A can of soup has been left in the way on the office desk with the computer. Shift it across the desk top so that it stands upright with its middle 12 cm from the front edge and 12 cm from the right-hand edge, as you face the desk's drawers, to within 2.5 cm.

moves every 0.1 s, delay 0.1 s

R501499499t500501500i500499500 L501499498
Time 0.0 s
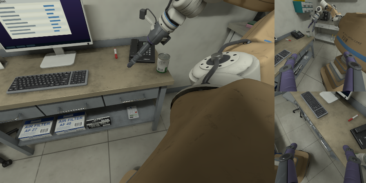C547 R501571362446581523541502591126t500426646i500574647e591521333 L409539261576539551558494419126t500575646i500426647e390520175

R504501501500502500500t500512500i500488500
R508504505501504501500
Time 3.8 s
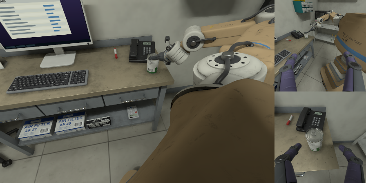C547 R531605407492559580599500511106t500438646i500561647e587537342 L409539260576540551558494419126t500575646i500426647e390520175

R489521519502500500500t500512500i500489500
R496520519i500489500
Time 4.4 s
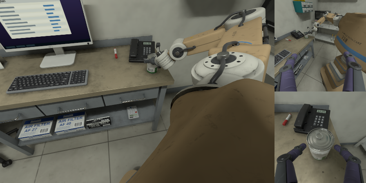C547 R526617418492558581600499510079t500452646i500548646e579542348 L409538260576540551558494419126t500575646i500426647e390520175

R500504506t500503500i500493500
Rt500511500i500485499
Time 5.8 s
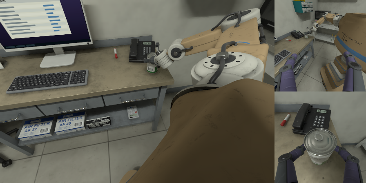C547 R525616421492558581599499510068t500457646i500541646e579541348 L409538260576540551558493419126t500575646i500426647e390520174

hold
hold
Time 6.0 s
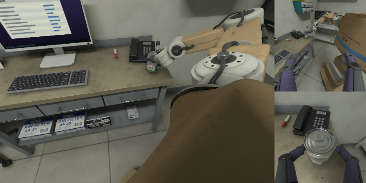C547 R525614421492558581599499510068t500457646i500541646e579541348 L409538260576540551558494419126t500575646i500426647e390520174

hold
R496498494
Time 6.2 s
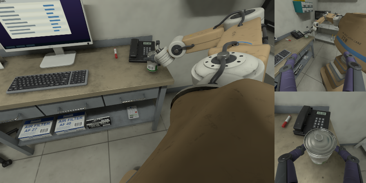C547 R526614421492558581599499510068t500457646i500541646e579541348 L409538260576540551558493419126t500575646i500426647e390520174

R493499491
R493503492
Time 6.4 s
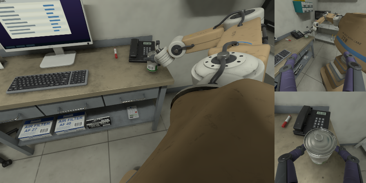C547 R524615420492558581599499510068t500457646i500541646e578541348 L409538260576540551558494419126t500575646i500426647e390520174

R497507495500499500500
R500508497
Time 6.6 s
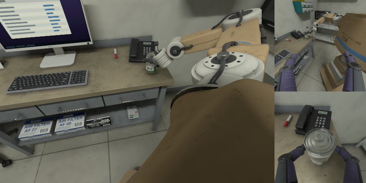C547 R523616419492558581599499510068t500457646i500541646e578542349 L409538260576540551558494419126t500575646i500426647e390520174

R500505498
R500502498
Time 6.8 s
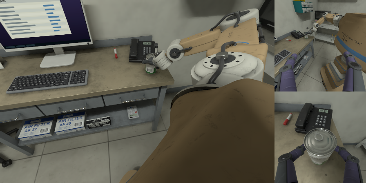C547 R523618418491558581599499511068t500457646i500541646e577542349 L409538260576540551558494419126t500575646i500426647e390520174

hold
hold
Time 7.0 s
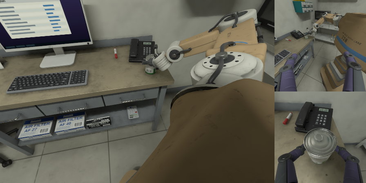C547 R523619418491558581599499511068t500457646i500541646e577543349 L409538260576540551558494419126t500575646i500426647e390520174

hold
R501499499t500509499i500487498
Rt500501500i500500501
Rt500498500i500502500
Rt500496500i500504500
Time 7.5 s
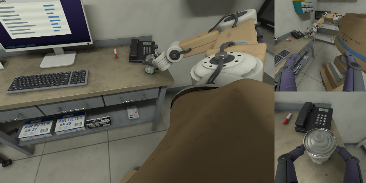C547 R523619419491558581599499511071t500455646i500543647e577543350 L409539260576539551558494419126t500575646i500426647e390520175

Rt500494500i500507500
Rt500495500i500506500
